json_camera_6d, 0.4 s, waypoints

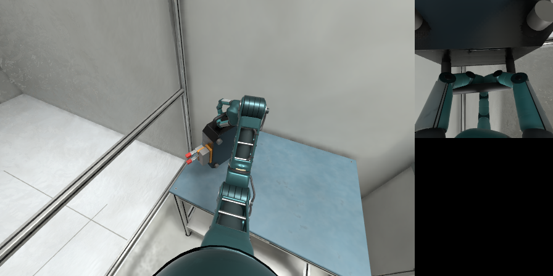R 49 -97 703, -57 -8 82, -82 -3 -57, 0, tips 0 -6 136, 6 4 136, -5 3 136. Base. Head 7 46. Camera 831, 0 -69 -72
{"arm": {"position": [0.049, -0.097, 0.703], "rotation": [-0.072, 0.996, 0.046, -0.819, -0.033, -0.573], "gripper": 0.000, "thumb": [0.000, -0.006, 0.136], "index": [0.006, 0.004, 0.136], "middle": [-0.005, 0.003, 0.136]}, "base": [0.000, 0.000, 0.000], "head": [0.123, 0.804]}

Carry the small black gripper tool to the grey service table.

{"arm": {"position": [0.050, -0.101, 0.689], "rotation": [-0.066, 0.997, 0.041, -0.823, -0.031, -0.567], "gripper": 0.019, "thumb": [0.000, 0.013, 0.119], "index": [-0.018, -0.010, 0.110], "middle": [0.018, -0.011, 0.110]}, "base": [0.065, -0.002, -0.063], "head": [0.123, 0.805]}
